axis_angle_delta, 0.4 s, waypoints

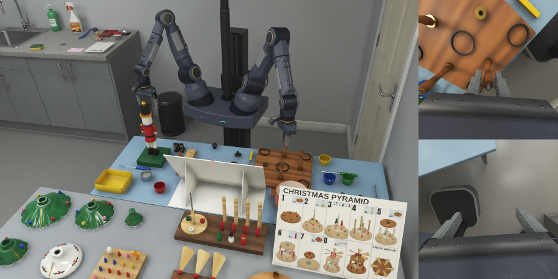R 271 -379 891, 0 0 -100, 0 -100 0, 110. L 298 464 868, 0 0 -100, -73 -69 0, 26. Base. Camera 1704 822 1902, -71 -40 -58, -45 89 -6

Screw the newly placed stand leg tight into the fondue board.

right position: 0.0 0.0 0.0
left position: 0.0 0.0 0.1; rotation: 0.00 0.00 1.00 53.9
